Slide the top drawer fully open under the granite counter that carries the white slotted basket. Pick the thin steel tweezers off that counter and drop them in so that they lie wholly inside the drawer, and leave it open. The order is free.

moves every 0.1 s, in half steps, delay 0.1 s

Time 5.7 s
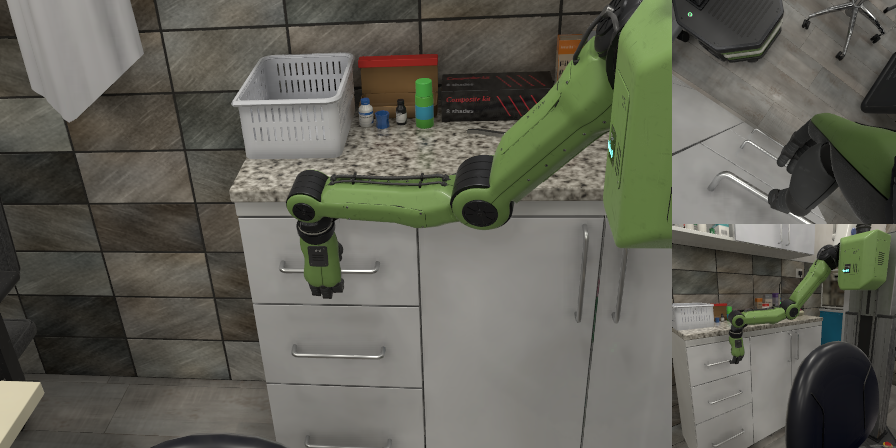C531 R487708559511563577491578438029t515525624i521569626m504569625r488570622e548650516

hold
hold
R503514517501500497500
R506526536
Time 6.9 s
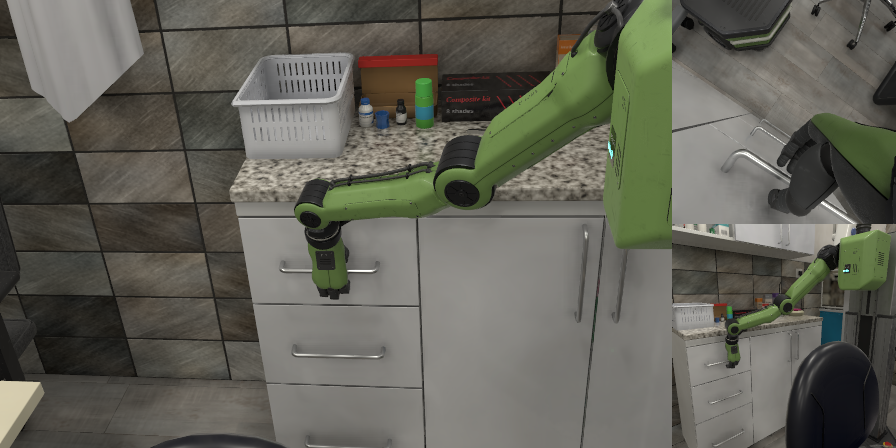C531 R489719572512561578492579440029t515525624i521569626m504569625r488570622e542642521

hold
hold
Rt500504500i500495500m500496500r500495500
Rt500505500i500494500m500495500
Ri500494500m500495500r500495500
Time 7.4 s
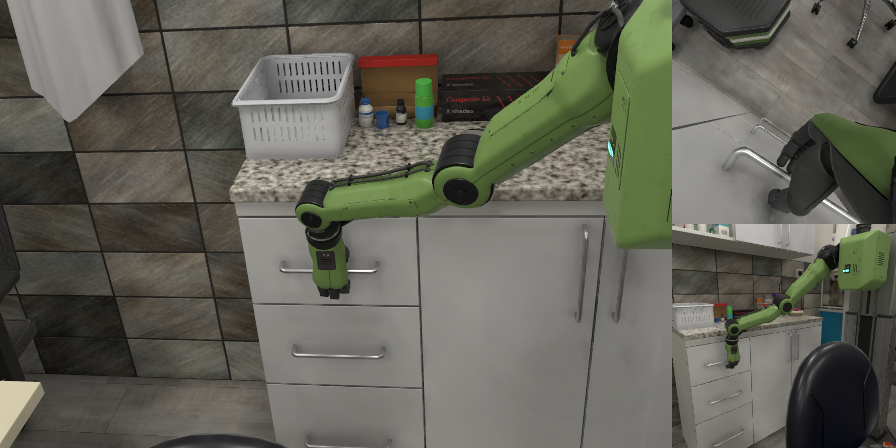C531 R489719572511561579491579440025t515527624i521567626m504567625r488568622e542643521

Rt500504500i500494500m500495500r500495500
Rt500504500i500494500m500495500r500495500
Ri500494500m500495500r500494500
Rt500504500i500493500m500495500r500494500
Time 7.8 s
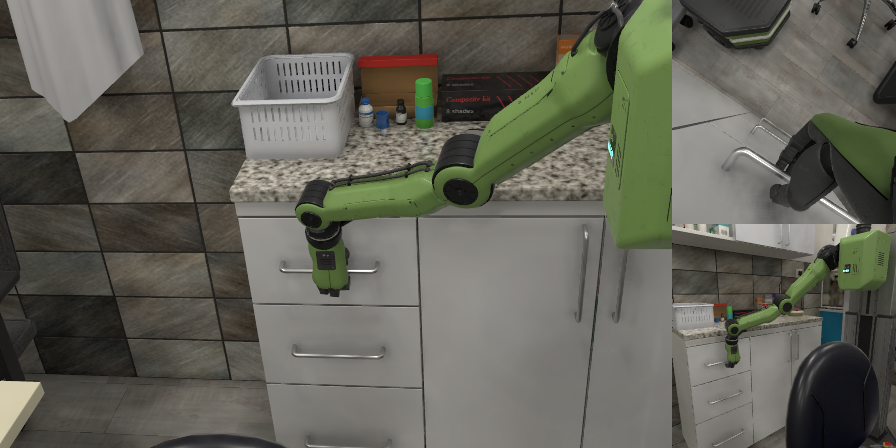C531 R489719572511561579491579440013t515532624i521559626m504561625r488561622e542643521

Rt500504500i500493500m500495500r500494500
Rt500504500i500494499m500495500r500494500
Rt500504500i500498499m500494500r500499499
R499498498
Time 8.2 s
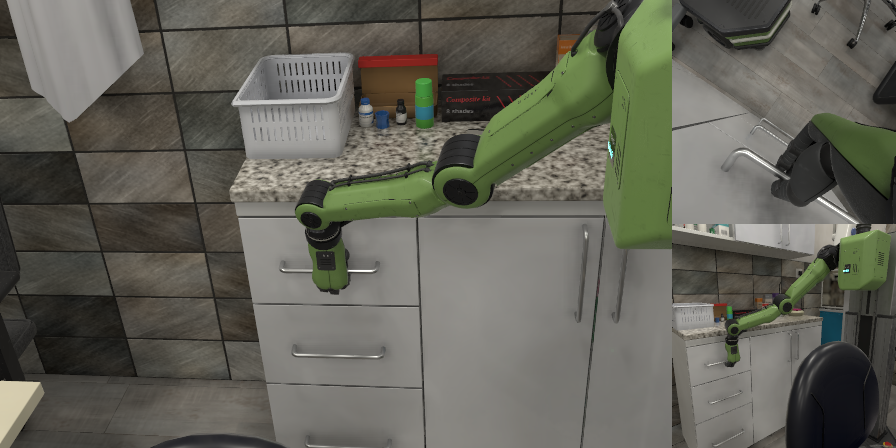C531 R489719572511561579492579440003t515536624i521554626m504555626r487556623e542643521

R496498481498500501500t501515495i499488496m500496498r501496498
R495498459t503529486i498479491m501493495r501495498
R493498433494500501500t506541476i497473486m501489492r501494498
R489496415491500500500t506540476i497475487
